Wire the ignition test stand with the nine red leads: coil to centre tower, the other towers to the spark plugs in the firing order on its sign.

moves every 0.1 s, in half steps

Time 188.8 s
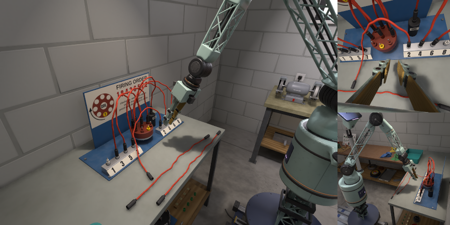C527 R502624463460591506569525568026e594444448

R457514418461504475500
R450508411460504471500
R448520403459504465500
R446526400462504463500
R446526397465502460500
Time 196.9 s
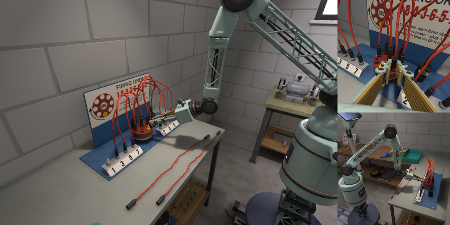C527 R481631475413544521523499597015e565476455

R500532500
R500532500
hold
R500530500
R500516500
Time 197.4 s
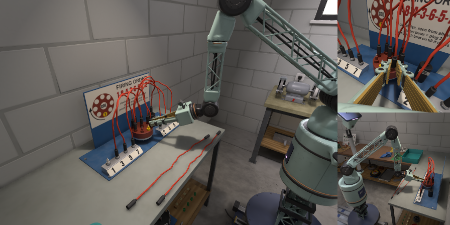C527 R481632475412542521523499597015e563479456

R500504500
R500496500
R500494500
R500494500
hold
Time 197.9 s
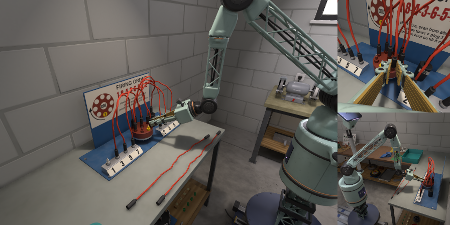C527 R481631475414546521523499597015e566475455

R500500500
R500504500
R500506500
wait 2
R500500500500500500500
hold
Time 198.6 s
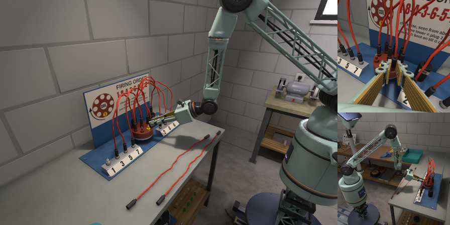C527 R481632475413545521523499597015e565476455

hold
hold
R500500500500500500511
hold
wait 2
R508496497
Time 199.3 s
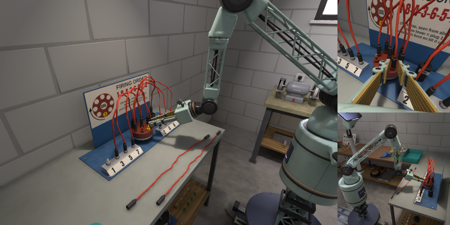C527 R481631475413545521523499597027e565476455

R526484493499500498500
R550470489500500496500
R570460486499496487500
R577466487497492476500
R573478489496488464500
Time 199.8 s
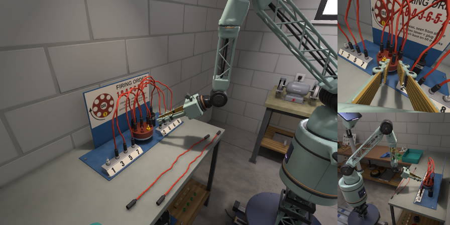C527 R495624472417553518520498598027e576462455

R568492492499484453500
R565502494501482450500
R562508496501480450500
R557518497503480448500
R555520501506480446500
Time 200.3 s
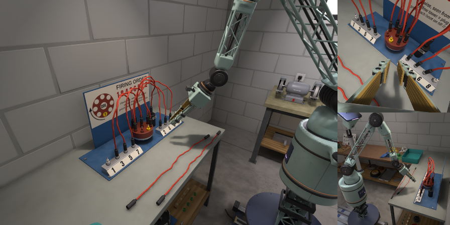C527 R512625470443582508502491600027e595444455

R549520499507480448500
R546520497508478450500
R544520498511478450500
R540520496512478452500
R537520498515480453500
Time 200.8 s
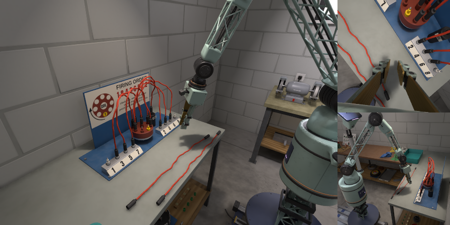C527 R525631469482598509477487596027e595444451

R537520498517480452500
R533520496517480452500
R533520496518480453500
R532522494520480454500
R532522494520482454500
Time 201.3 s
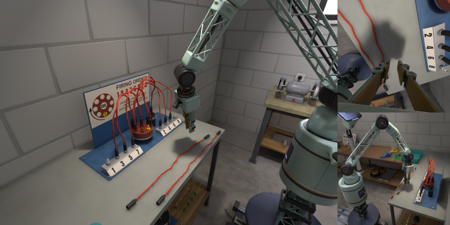C527 R534636468520595523453488588027e580456443

R529522493522482453500
R529522493522482453500
R531524492522484453500
R536526494521486456500
R541530493519488462500
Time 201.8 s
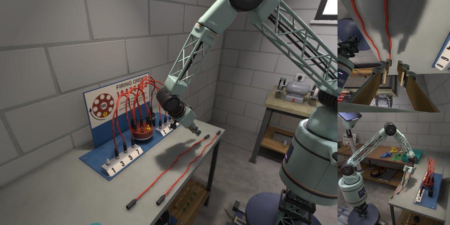C527 R543642467551574544438497578027e561478430

R538526492513490473500
R521514496508496486500
R506504498
hold
hold
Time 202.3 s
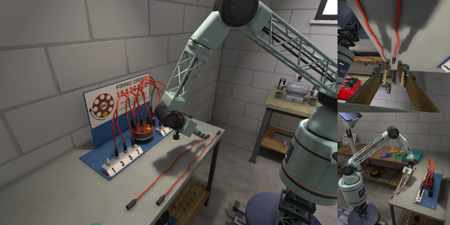C527 R548645466558564550434500575027e555487425

R517506515
R534512531
R541518538
R540520536500498500500
R534524531
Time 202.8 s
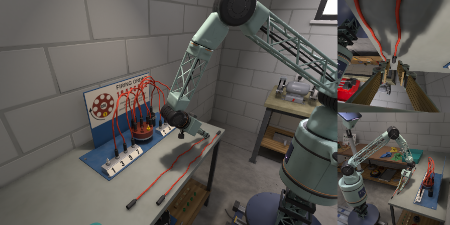C527 R556649473558564550434500575027e556487431

R526526522
R516524514
R508520509
R505516504
R504510502498500501473
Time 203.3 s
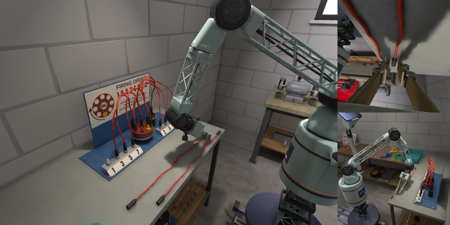C527 R560655477558564551434500575027e554490433

hold
R500500500500500500500
hold
hold
hold
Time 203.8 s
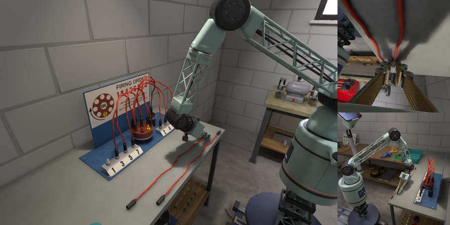C527 R560655477558564551434500575015e553491433

hold
hold
R490480506498502504500
R481458515496504509500
R476444522491514523500
R475442528488522534500
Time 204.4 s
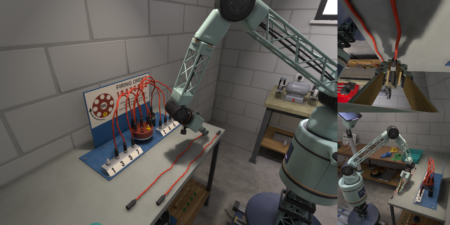C527 R557648479554570546437497578015e560481438

R479448530484526539500
R479458527484528541500
R479462527485528540500
R478464528486528542500
R479468530486530542500
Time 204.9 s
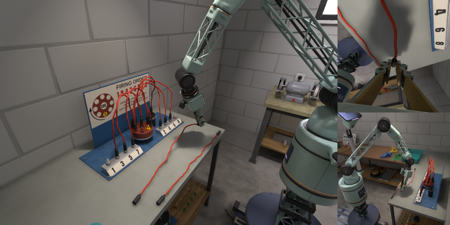C527 R551636487533591524462489592015e581457455

R479470530488530541500
R474474531489530542500
R474476531491530541500
R474478533494530542500
R472480534495530541500
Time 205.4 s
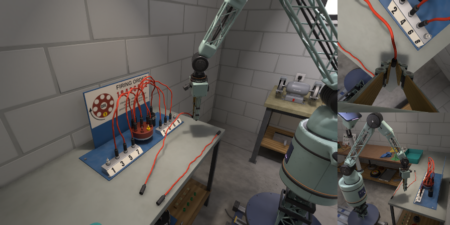C527 R544629496501599511495489599015e599443466

R469480534495530541500
R468484535498532542500
R467488538501532542500
R464490537502532541500
R462492541504532540500
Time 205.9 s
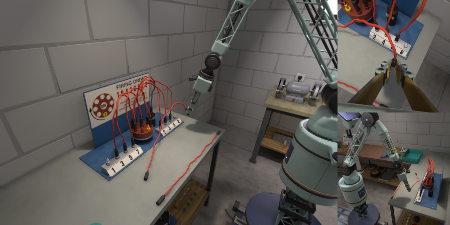C527 R535625506468593515528495596015e608439472

R459496543509532540500
R455504545513532539500
R454508543516530537500
R456514542518524531500
R458520539515518524500
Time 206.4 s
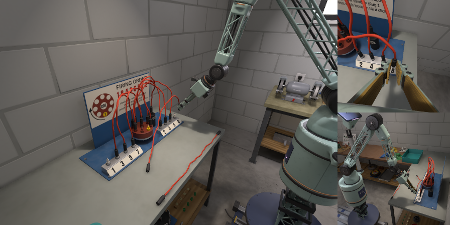C527 R523625518446576535554500584015e598447475

R463526531509512513500
R471532521504506507500
R485532510
R496528500
R499514498
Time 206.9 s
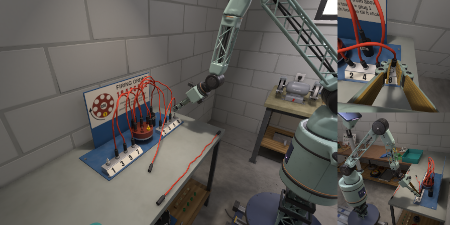C527 R517632523443571541559500581015e588457479

hold
R499502498
hold
hold
hold
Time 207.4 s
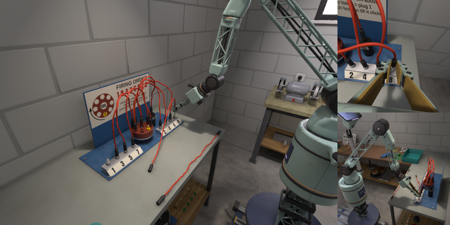C527 R517633523443571541558500581015e588457479

hold
hold
R502508499501500502500
R502514499502500503500
R500518500
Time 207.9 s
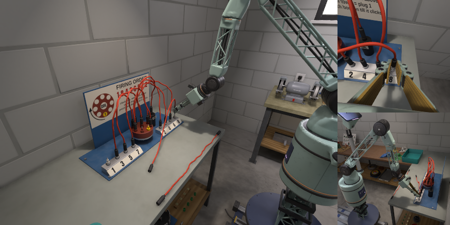C527 R517634523442570542558500581015e586459479

R500518500
R500518500
R500516500
R502510499
hold
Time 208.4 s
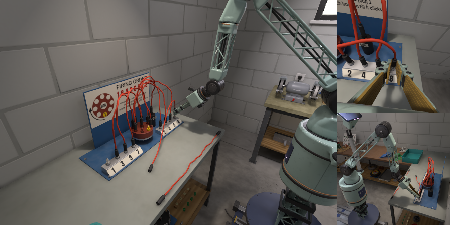C527 R518638523441569542558500581015e583463480

hold
hold
hold
hold
R499514503
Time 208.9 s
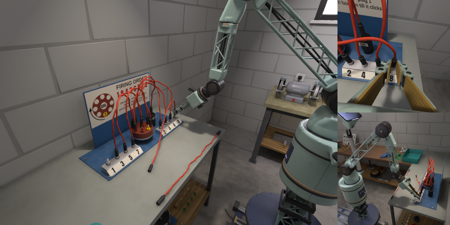C527 R517638523441569542558500581015e583463480

R499526503
R499534503
R501534502
R501538502
R501540502
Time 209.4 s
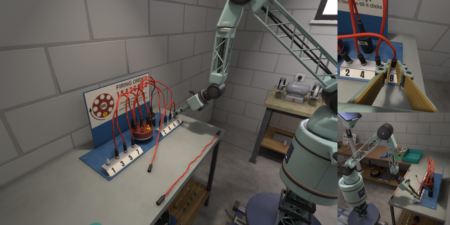C527 R517641523439566543558500581016e579468482

R499534503
R499532503
R499518503
R499506503
R499498503
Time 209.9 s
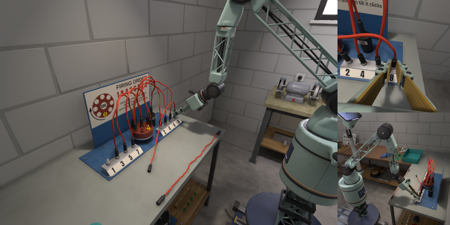C527 R517641523441569542558500581015e581466481

R499496503
R499496503
hold
R499502503
R499506503
R499508503
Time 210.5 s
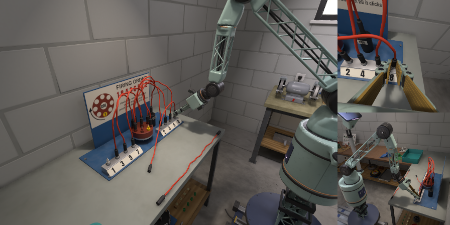C527 R517641523441569542558500581015e581465481

hold
hold
hold
hold
R500500500500500500500
hold
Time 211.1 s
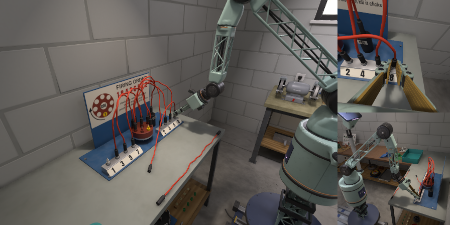C527 R517641523441569542558500581015e581465481

hold
hold
R500500500500500500511
hold
hold
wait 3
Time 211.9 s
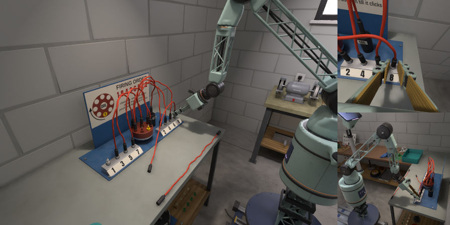C527 R517641523441569542558500581027e581466481

R505494497
R517476489499500498500
R532454480
R543434470497504499500
R543432456489508498500
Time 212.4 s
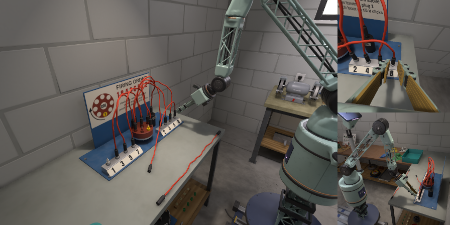C527 R525630517442570542560502580027e588456477

R533444432475516494500
R509466414464522492500
R475492397458524489500
R451510394455524488500
R442518394452526488500
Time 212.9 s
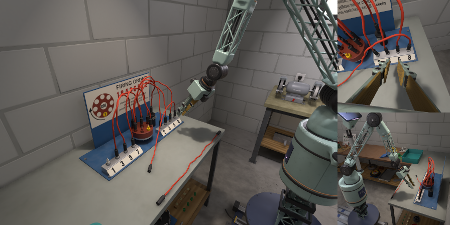C527 R521626492455585526576521561027e599442461

R443514399452526488500
R443512403454524487500
R443512406454524487500
R435508406453526485500
R430498405454524484500
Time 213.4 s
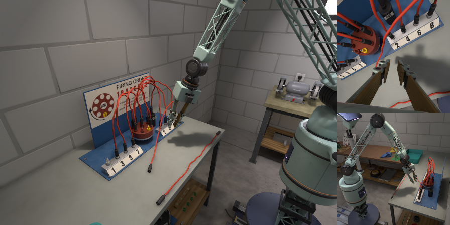C527 R509630470469595502590529532027e592447455

R439506411453524482500
R444512415453522482500
R445516417452522481500
R446516418452522481500
R447520420454520480500
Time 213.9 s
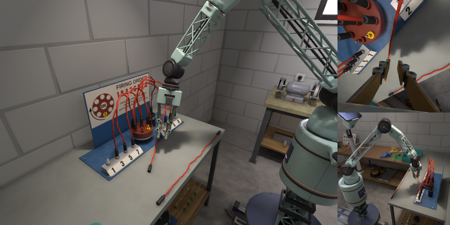C527 R493633445486594467599514498027e578460457

R450524421457516480500
R454528427464512485500
R461530435472506489500
R467530445481502496500
R476526458488500500500
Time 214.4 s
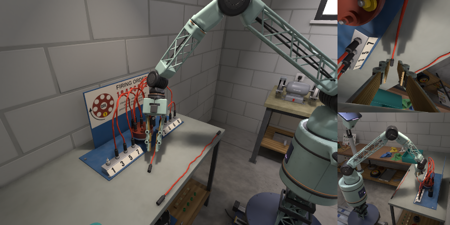C527 R483641428496585448599498490027e563479457

R489514479
R497504495
hold
hold
R497512481498498501500
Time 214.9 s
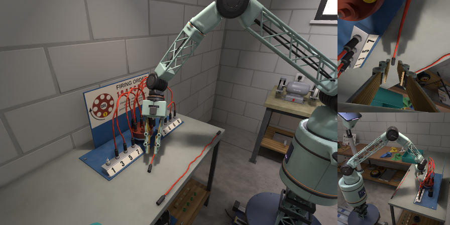C527 R482642426495584446599500490027e562481457

R495524463496498500500
R494532454494500502500
R493530459494500502500
R495530465497500502500
R496534474497500502500
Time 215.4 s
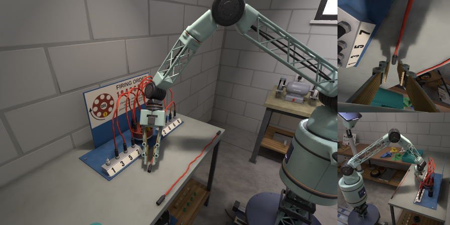C527 R480651415495582443600500491027e557487453

R498526485
R497522492
R500514496
R499508498500500500473
hold
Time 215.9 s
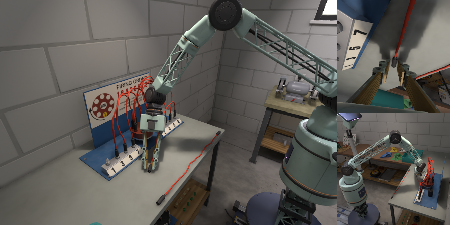C527 R480655413495581442600500491027e554491452

R500502500
hold
hold
hold
hold
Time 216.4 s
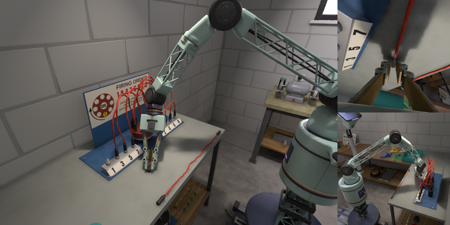C527 R480655413495581442600500491016e554492452

hold
hold
hold
hold
hold
R500476500501500502500
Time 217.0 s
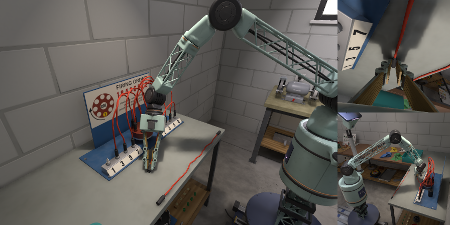C527 R480655413495581442600500491015e554492452

R500450500506498501500
R499430503517490501500
R496426505529480498500
R496428509542476495500
R492434514547476496500
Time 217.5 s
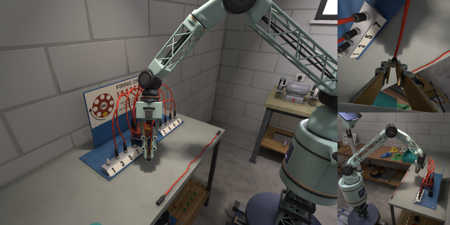C527 R479636415501592461600501505015e562477443

R493444519551480498500
R494450525554482499500
R494454528554484503500
R496460531555486505500
R497464533555488505500
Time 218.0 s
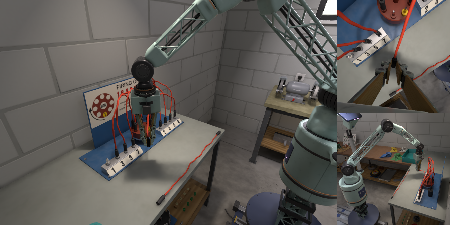C527 R478624421502600501598498518015e569467425

R496468535556488507500
R498472537556488510500
R499474536555486512500
R499476539553484516500
R496480543551482517500
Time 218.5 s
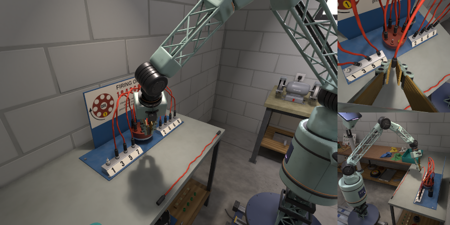C527 R478617432490589545596497529015e574464410

R496486545550480518500
R491496546547480518500
R487510546541476519500
R483524544535474518500
R479532544527478516500
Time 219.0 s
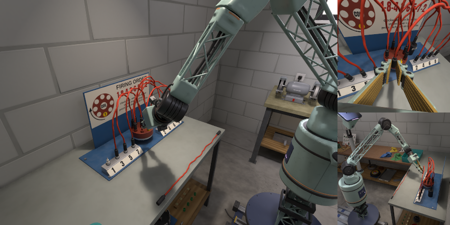C527 R475618445463562569587498549015e572468402

R472530546519484514500
R472524546508490509500
R475516539503496505500
R483508532
R486506523
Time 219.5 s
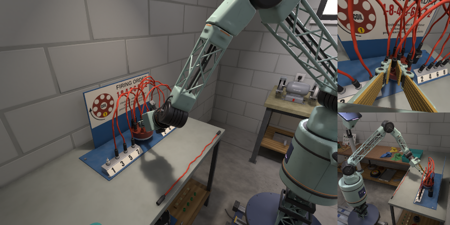C527 R468623456456555571585500553015e566475407

R493500512
hold
hold
R500506500
R500514500503500501500
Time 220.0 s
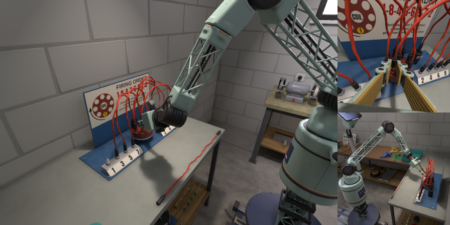C527 R468623457455555571585500553015e565475408

R500518500
R500518500
R500518500
R500516500
R500508500
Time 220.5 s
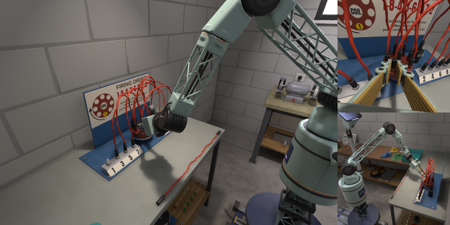C527 R468628457455554572585500553015e563479407

hold
hold
R498514501
R498524501
R498530501
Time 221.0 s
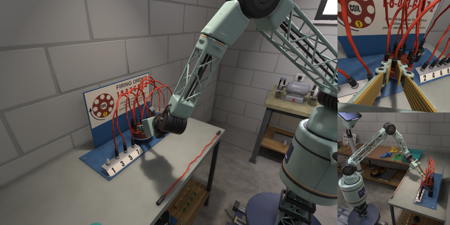C527 R468630457455554572585500553015e561481407

R498530501
R498530501
R497532499
hold
R498530501
